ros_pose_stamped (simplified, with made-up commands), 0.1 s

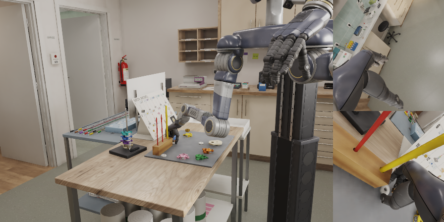R 208 -579 24, -11 -9 -99, 60 -80 0, 14, tips 15 26 124, 16 67 125, 6 44 74, -10 40 66, -22 40 59. L 363 380 499, 0 0 -100, -100 0 0, 96, tips 15 12 123, 21 -106 124, 4 -106 125, -13 -107 122, -28 -104 102. Base. Camera 831 805 565, -38 -90 -23, -92 40 -4
right_pose: {position: {x: 0.2080, y: -0.5792, z: 0.0239}, orientation: {x: 0.947, y: 0.314, z: -0.065, w: 0.024}}
right_gripper: {position: 0.0141}
right_thumb: {thumb_x: 0.0153, thumb_y: 0.0263, thumb_z: 0.1241}
right_index: {index_x: 0.0156, index_y: 0.0670, index_z: 0.1253}
right_middle: {middle_x: 0.0063, middle_y: 0.0436, middle_z: 0.0743}
right_ring: {ring_x: -0.0099, ring_y: 0.0402, ring_z: 0.0659}
right_little: {little_x: -0.0215, little_y: 0.0395, little_z: 0.0589}
left_pose: {position: {x: 0.3632, y: 0.3795, z: 0.4990}, orientation: {x: 0.707, y: -0.707, z: 0.001, w: 0.001}}
left_gripper: {position: 0.0960}
left_thumb: {thumb_x: 0.0151, thumb_y: 0.0120, thumb_z: 0.1231}
left_index: {index_x: 0.0211, index_y: -0.1057, index_z: 0.1242}
left_middle: {middle_x: 0.0040, middle_y: -0.1062, middle_z: 0.1253}
left_ring: {ring_x: -0.0125, ring_y: -0.1069, ring_z: 0.1216}
left_little: {little_x: -0.0281, little_y: -0.1044, little_z: 0.1022}
base: {forward: 0.0000, left: 0.0000, turn_left: 0.000}

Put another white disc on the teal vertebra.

right_pose: {position: {x: 0.2080, y: -0.5794, z: 0.0240}, orientation: {x: 0.947, y: 0.314, z: -0.065, w: 0.024}}
right_gripper: {position: 0.0101}
right_thumb: {thumb_x: 0.0153, thumb_y: 0.0303, thumb_z: 0.1231}
right_index: {index_x: 0.0156, index_y: 0.0620, index_z: 0.1243}
right_middle: {middle_x: 0.0063, middle_y: 0.0436, middle_z: 0.0723}
right_ring: {ring_x: -0.0099, ring_y: 0.0402, ring_z: 0.0652}
right_little: {little_x: -0.0215, little_y: 0.0395, little_z: 0.0579}
left_pose: {position: {x: 0.3632, y: 0.3793, z: 0.4990}, orientation: {x: 0.707, y: -0.707, z: 0.001, w: 0.000}}
base: {forward: 0.0000, left: -0.0001, turn_left: 0.000}
